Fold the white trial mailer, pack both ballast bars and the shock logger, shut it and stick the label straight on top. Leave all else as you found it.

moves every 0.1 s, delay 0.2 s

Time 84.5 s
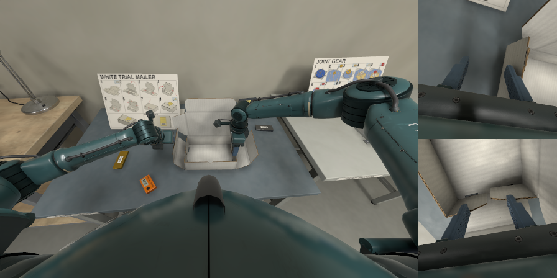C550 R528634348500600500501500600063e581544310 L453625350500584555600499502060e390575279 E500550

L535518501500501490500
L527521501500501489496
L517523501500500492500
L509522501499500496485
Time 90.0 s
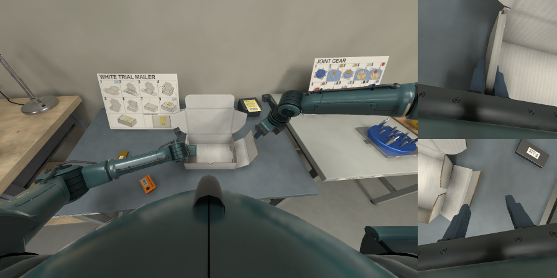C550 R558614353497593536585483550060e611531290 L472647351500580560600499502009e407588283 E500550

R515511501507516507500
R513516500506516508500
R510520501506516509500
R508522501506515509500
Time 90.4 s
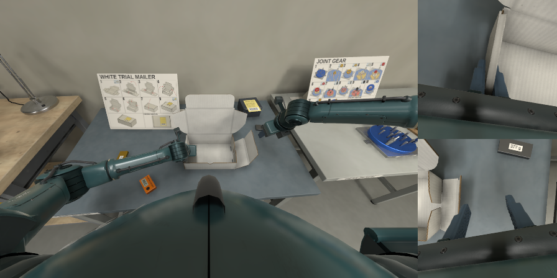C550 R565617354499588547596488524060e616536285 L472647351500580560600499502009e407588283 E500550

R507521500506514508500
R504513500504509505500
hold
hold
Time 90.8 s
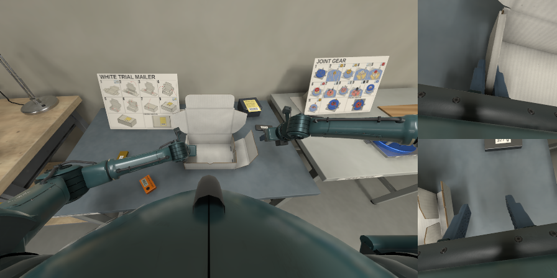C550 R568625354499584554600499503060e618543283 L472647351500580560600499502009e407588283 E500550

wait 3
R500500500
hold
R500500500
hold
hold
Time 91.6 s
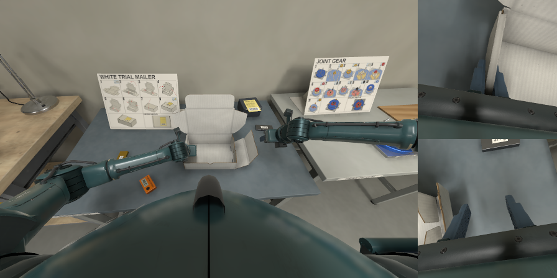C550 R568625354499584554600500502060e618543282 L472647351500580560600499501009e407588283 E500550

R493513501e493503509
R485523502
R477516502
R472499501
R467486500
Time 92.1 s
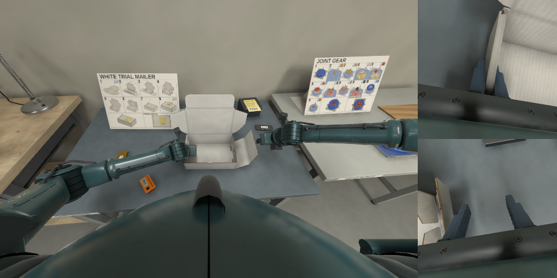C550 R564631354499584554600500502060e616544286 L472646351500580560600499501009e407588283 E500550

R463484500500500501500
R457487501500500502500e479497520
R454493500500500504500e475502521
R453501500500500507500e476508518
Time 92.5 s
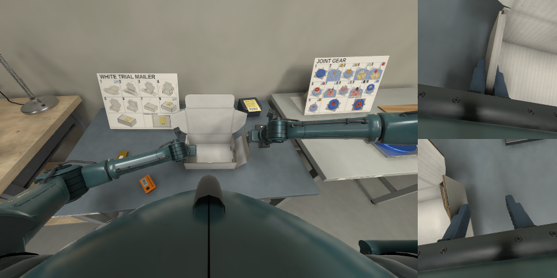C550 R548625354498584554600501502060e607545294 L472646351500580560600499502009e407588283 E500550

R456510499499500509505e478515514
R464517499499500511500e484519508
R473520499500500511494e490519503
R483522500500499508500 L499503502
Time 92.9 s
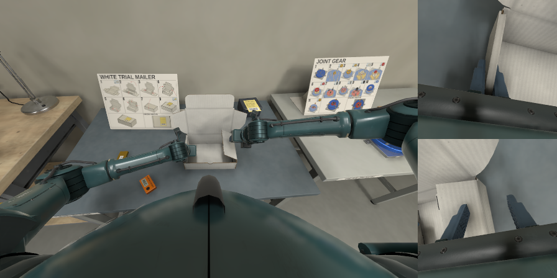C550 R531627354491584554599510501065e600548299 L472647351499580560600499502009e407588283 E500550

R490521500500499504486
R495520500500500500500
R497518500500500497492
R499516500500500493500
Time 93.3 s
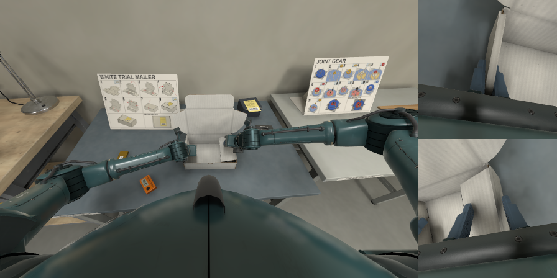C550 R525636354483582554598520502047e596556300 L472647351499580559600499502009e407588283 E500550

R499517499499499490487
R502516501501499488500
R502514502503499490490
R504511503504500494490e491505503
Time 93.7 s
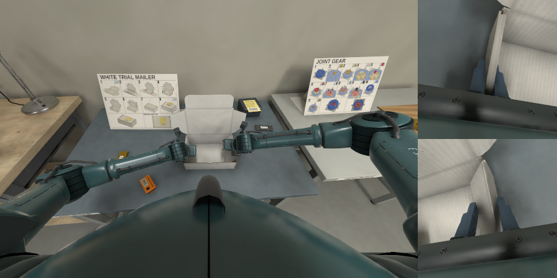C550 R526641355495583556600506501031e590559303 L471647351499581559600500502009e407588283 E500550

R505510504504500498490
R505509504503500500490
R505508503502500500491
R503509503501500500492
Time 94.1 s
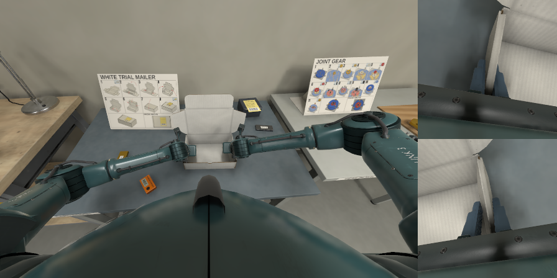C550 R528643355499580561600500502015e589561303 L471647351499581559600500502009e407588283 E500550

R502511503
R501514503500501498500
R502518502500501496500
R503520502499500494500
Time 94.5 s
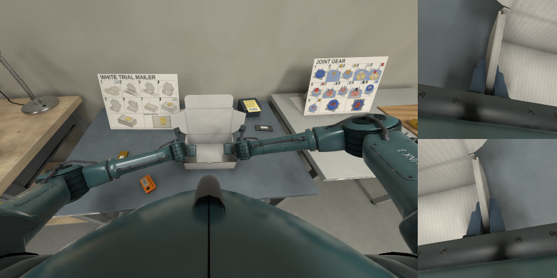C550 R529644356499579562600500502009e589561303 L471647352499581559600500502009e407588284 E500550

R504520501499501491508
R506519501499501488500
R507520501499502486500
R506517502500502488500
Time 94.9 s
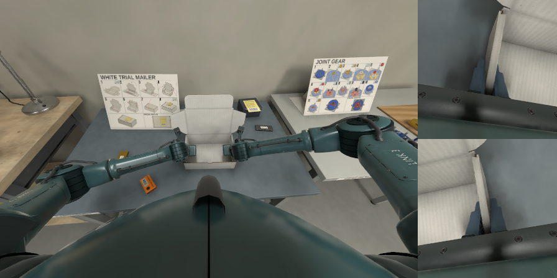C550 R529646356505579561600491503018e586563304 L472647351499581559600500502009e407588284 E500550

R507518502501502491500
R507517501502502494500e488508502
hold
R506517501502503496500
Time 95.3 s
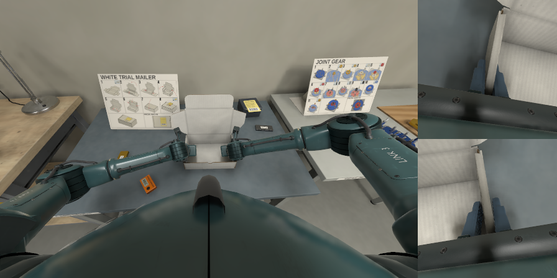C550 R530647356511579560598483505019e583562305 L472647352499581559600500502009e408588284 E500550

hold
hold
R506517501502503496507 L501503503503501500509
R506515501502503496515 L502502503503500500517
R505505502503502498500 L501499503
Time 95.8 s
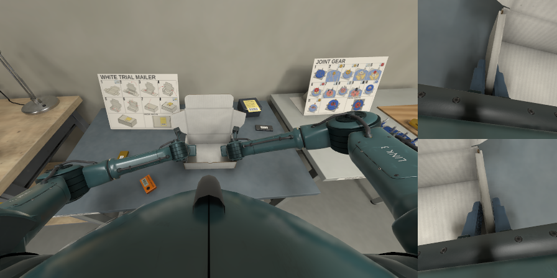C550 R529647356511579560598483504020e582562306 L472647352499581559600500502009e408588284 E500550

R503495502503502502507 L501494503502500501514
R502487502504502505500 L500487503
R500479502503501507509 L499480501501500501516
R498474499498501508500e516481498 L499475498497500500500
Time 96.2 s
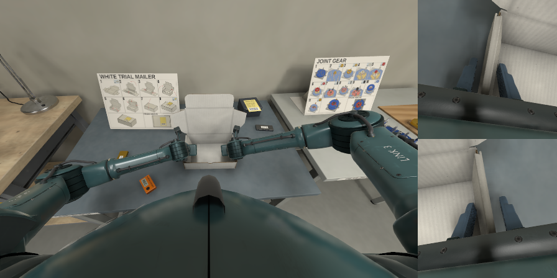C550 R530644355510579560599485502041e584560304 L472644351499580560600500502034e407587283 E500550

R497471497492501509519 L499472496491500500525
R499473492488501506500 L499473492488499500500
R502476487487501503500 L499475487487499500500
R502476485487500502500 L499476484487500499500
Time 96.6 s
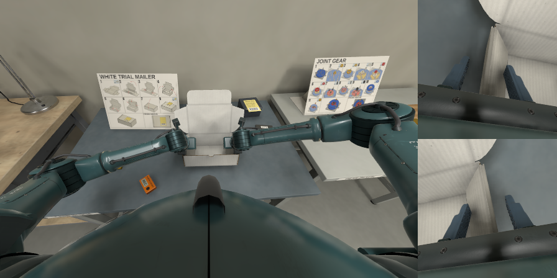C550 R529634354502584554600496502063e589554304 L472634350499584554600500502064e406584285 E500550

R501478485488500502500 L499478484487501499500e498487508
R501486490492500501500 L500487490492500500500e499490506
L501495496
R500501500499500500500 L501501499499500500500
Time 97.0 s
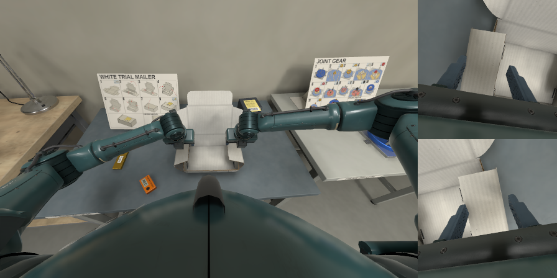C550 R530624348500592538600500502068e594546303 L471625344500592538600500502068e404578289 E500550

hold
hold
hold
hold
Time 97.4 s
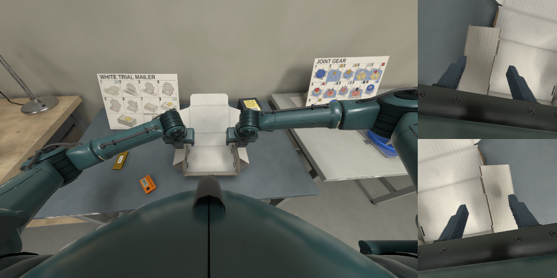C550 R529625348500593537600500502068e594546303 L471625344500593537600500502068e405578289 E500550

L500500500
R500500500 L499499499
hold
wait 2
R497492509498493498500 L500493499502500500492
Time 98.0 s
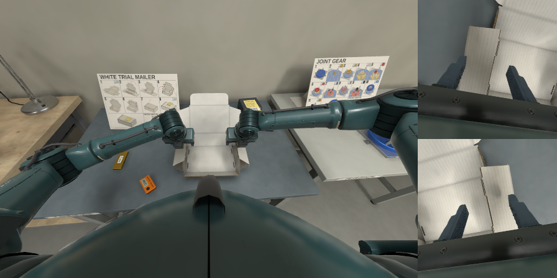C550 R529625348500593537600500502068e594546303 L471624343500593537600500502068e404578289 E500550

R495485516495487495532 L500486498505499500482
R494484518494484494500 L500487494506499500500
R495489514494483495500e488487507 L500494489506500501500
R497493510495483495500e490491505 L500499484505500501500
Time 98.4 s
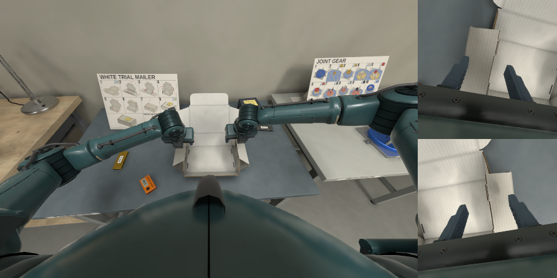C550 R528621352499594533599496514074e591542305 L471621343499591541600499503051e403578288 E500550

R498497506495483495500 L500501482504500500500
R498499504495483496500 L501501482504500500500
R499501504494483496500 L501502481504500500500
R499499505495484496500 L501501482505500500500
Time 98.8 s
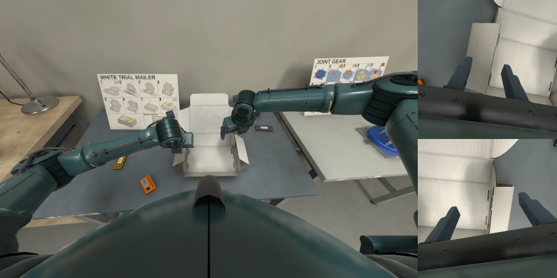C550 R527619356499596527593491535100e588540306 L471620337499588547600500503050e401579286 E500550

R498500504495483495500 L500501482505500500500
R498500504495483495500 L501501481504500501500
R499501504494483496500 L501501482504500501500
R500501504494483496500 L501502482505500500500
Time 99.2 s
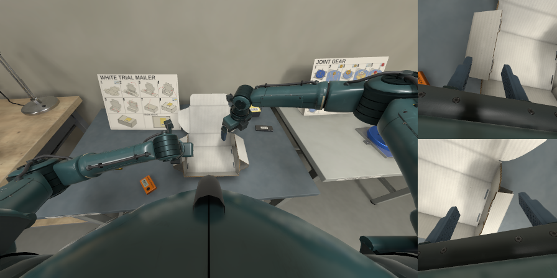C550 R526619357500598519581489558100e585541308 L472621329499585553600500502050e399582282 E500550

R500501504495483495510 L500503482506500500490
R499502503495483495500 L500505483505500500500e498507495
R500503503494483496500e487501504 L501508484505500500500e499507495
R500505504492484497500 L501511486504500500500
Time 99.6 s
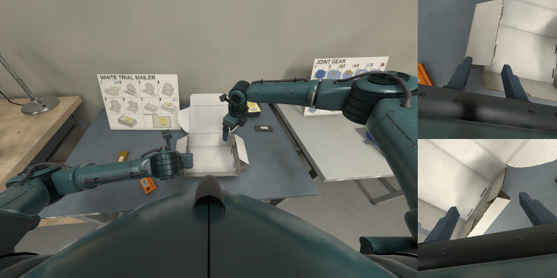C550 R526619359502599511563490577107e580542309 L472622321499581559600500502047e398584279 E500550

R501506506491485498500 L501513487504500501500
R500510505490486499500 L501515488504500501500
R501511505489486499500 L501515488504500500500
R501511504489486499500 L501515489505500500500
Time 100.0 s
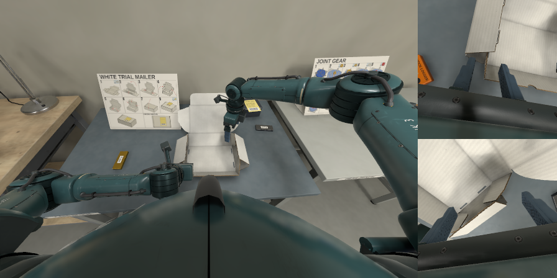C550 R526620361506600501543497590110e574543311 L472625315498577564600500503040e398587276 E500550

R501511503490486499500 L500514490505500500500
R500507502494491499500 L501509493
R500503501
hold
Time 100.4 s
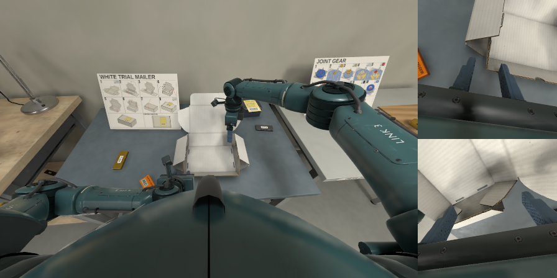C550 R526625362508599486524511596110e564549312 L473631311498572569600500503040e399590272 E500550

R501500500500500500500
hold
hold
hold
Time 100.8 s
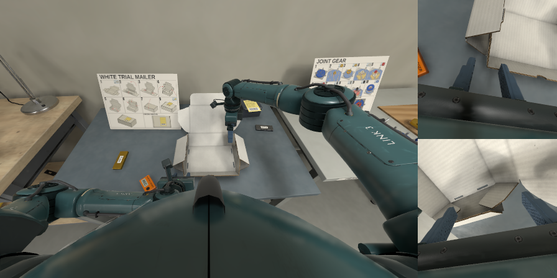C550 R526625363509598485521513597110e562550312 L473632310498572569600500503040e399591272 E500550

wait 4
R501505499499499499500 L499506506499500500492
R502509499497498499500 L499511512499500500484
R502512499497497498500 L499514516499500500500
R501512500497497498500 L500514515
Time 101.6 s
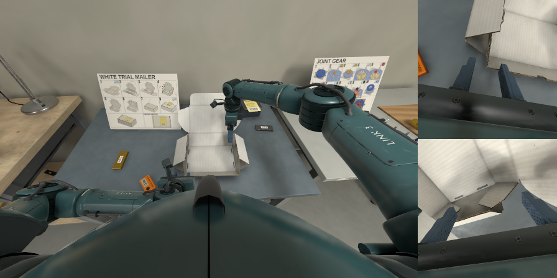C550 R527626363510598484521513597110e561550312 L473632311498572569600500503038e398591272 E500550

R502513499497497498500 L500514514e502498505
R501511498497497498500 L500513513500500500476
R501505491499498495500 L500508508
R500498483502498493500
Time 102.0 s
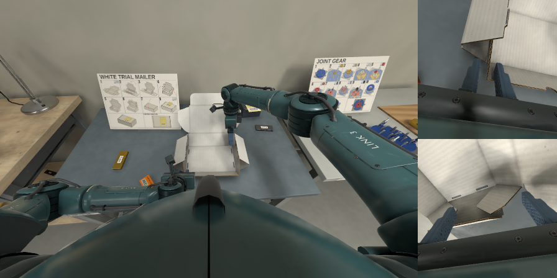C550 R527631362513597480517518597110e556554311 L473638317498573568600500503024e399590273 E500550

R500494479503498491500e516486503 L500500500
R499495478501498489500e505487501
R498496479498499489500e495493501
R498497479495499491500e493498500
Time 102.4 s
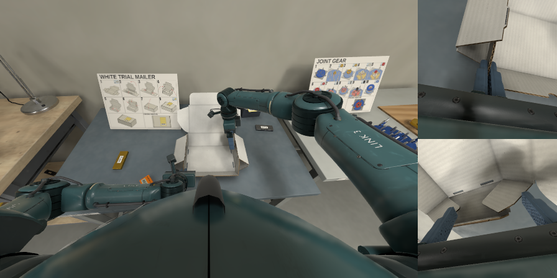C550 R527631355524595482516514598110e559551312 L473640319498573568600500503002e399590273 E500550

R499499480494499495500e497501500
R499502480493500499500e503502499
R500505480491501501500
R500507481488501503500
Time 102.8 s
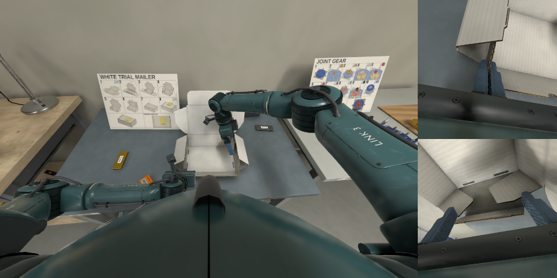C550 R527630347535591478516518597110e558550312 L473641319499573568600499502002e399590273 E500550

R500508486489500504500
R500509491491500504500
hold
hold
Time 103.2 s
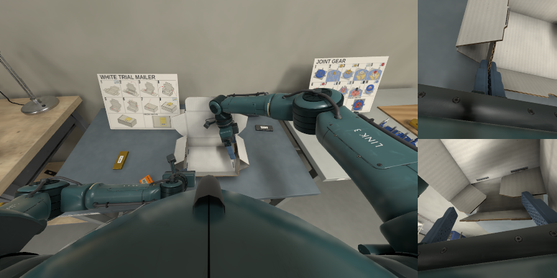C550 R527630342532589468516528595110e559552312 L473641319499573568600499502002e399590274 E500550

R502510495498498502500 L500500502495500500500
R502512495500497502500 L500500504491500500500
R502511496499497501500 L500499504489500500500
L499499504490500500500
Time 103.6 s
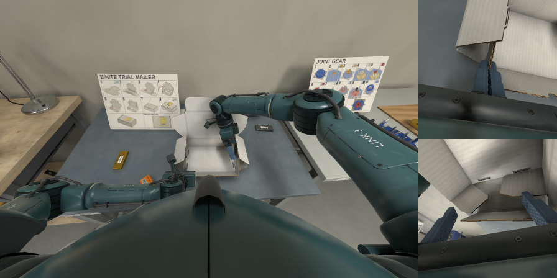C550 R527630342532590469515527595110e560552312 L473641320499574567600499502002e399590274 E500550

L499500505490500500500
L499500505490500500500
L500500504489499501500
R501509496495499502495 L500500504490499501500
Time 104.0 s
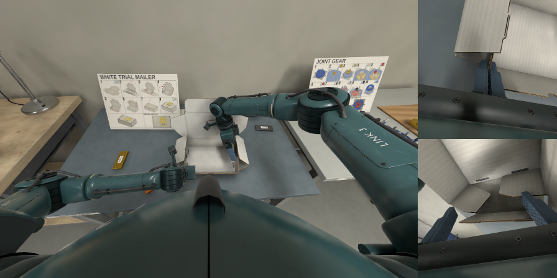C550 R527631342533590473513524596109e561551312 L473640322500584554600499502002e399587278 E500550

R503509497496495502500 L500500503494500500500
R504509496496491501500
R505509496497490501500
R505510496497490502496
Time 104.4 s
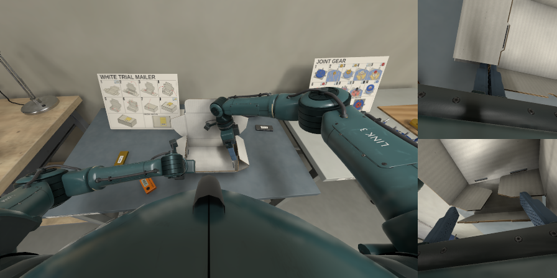C550 R528631342534591475511523597104e562551312 L473640322499590544600499502002e400586279 E500550

R503511497500492502500
R502512496502495502500 L500500501500500501520
R500511496501498502500e502501500
L500499500
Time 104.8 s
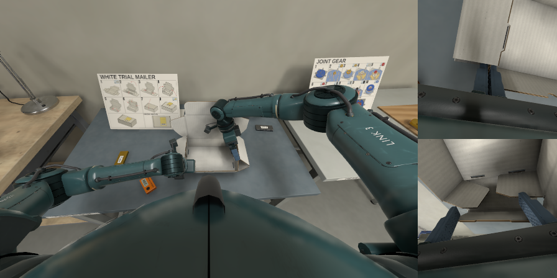C550 R530632342536592484498518598100e565549312 L473640323499590544600499502002e400586279 E500550

hold
R500509497496500501491 L500498499500500500505
R500510499498500502500 L500492496502500500500
R500511500501500503485 L499484491505500500524
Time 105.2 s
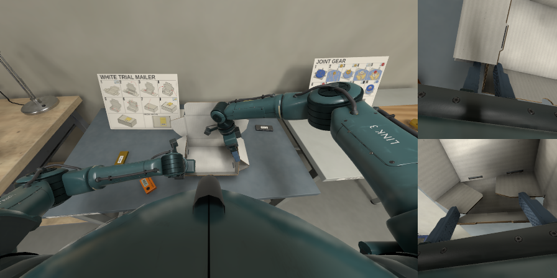C550 R530632342536592487497514599100e565548312 L473640322499590544600500502026e400586280 E500550

R500512502503500504500 L490475486506500499500e485491495
R500512502504501504490 L479470485506500498500
R500513502506502504500 L464474492504500497500
R500512501506501504492 L454483501502499496500
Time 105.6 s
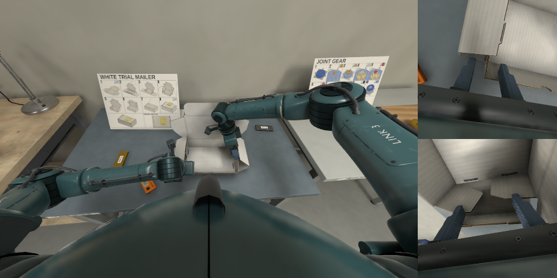C550 R529633343534594491497511599080e567548312 L471633319499587549600499502044e397584278 E500550

R500513501505500504500 L452494516502499496500
R501511502503500504500 L458502530502500495500
R501511501502501503500 L467508542501500494500e484477489
L477510548501500495500
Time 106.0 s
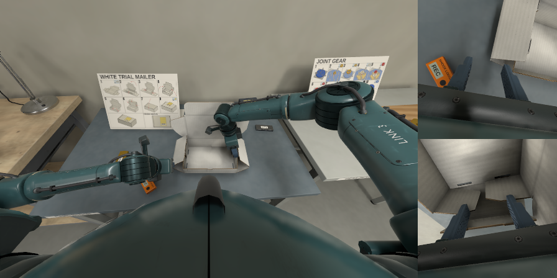C550 R529634345530595500497501600063e570548312 L452625320504584554600493503050e378570265 E500550

L491511552501500496500
L502510550
L505506533500500499500
L503503513
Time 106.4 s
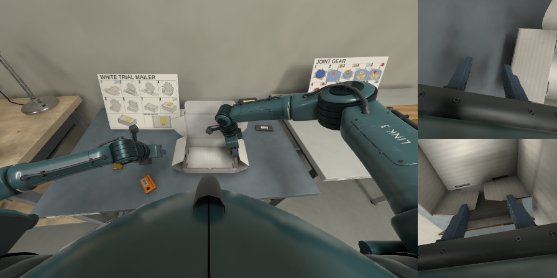C550 R529634346529596502497499600063e571547312 L444630340510583555599486503050e380569269 E500550

hold
hold
R501512500503500502490 L521505500500501500500
R501512502508500502500 L540508500500501500503
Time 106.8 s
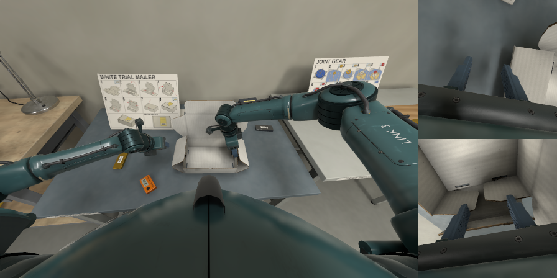C550 R529634346529596502497499600063e571547312 L445631346510583555599486503050e381570271 E500550

R501512502510500502500 L546507500499501499500e526517522
R501511502510500502500 L541503500500500498505e523512519
R501511501506500502500 L536501501500500498500
L534502501500501498504
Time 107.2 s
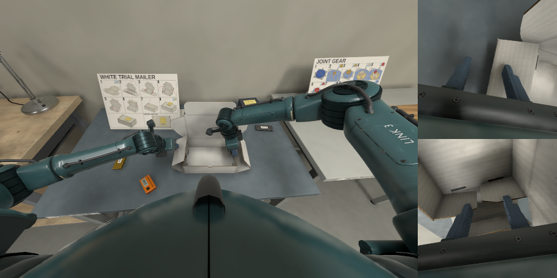C550 R529635347527595513497487599052e573546311 L459633346512583555599485501057e390576278 E500550

R500510499500501502500 L528504501500501498500
L522507500499500497496
L514510500
L509512501500500498489
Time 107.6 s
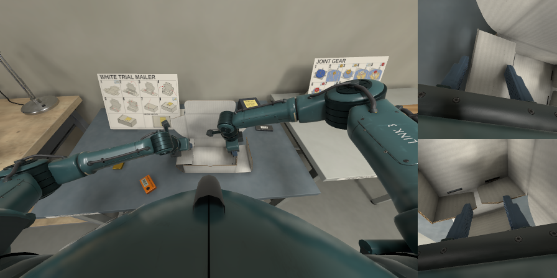C550 R530635347527595517497483599052e574546311 L472634346515582555598482501061e398581282 E500550

L505513501500500500500
L504513500500500503492
L502514500500500507500
L500515500500500510490
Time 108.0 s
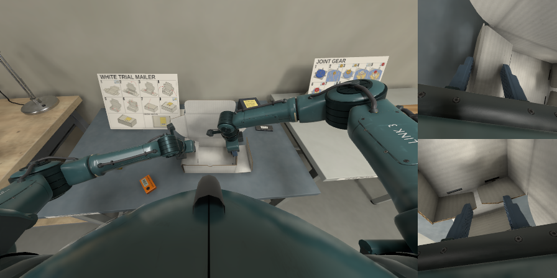C550 R530635347527595517497483599052e574546311 L476638346515582555598481501043e401583283 E500550

L497514502501500512488
L497512503503501510490
L495510504504501506490
L495507504504501502484
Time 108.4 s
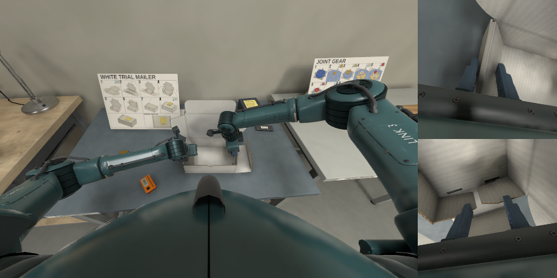C550 R530635347527595517497483598052e574546311 L474642346502583556600497502026e406585285 E500550

L495505504503500500500
L498504503502500500500
L498506502502499500500
L498508502e501501500
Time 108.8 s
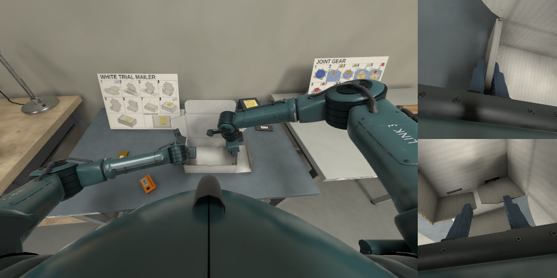C550 R530635347527595517497483598052e574546311 L472644347500580560600499500009e405586284 E500550

L499509502500499501497
hold
hold
L498513502499499502500
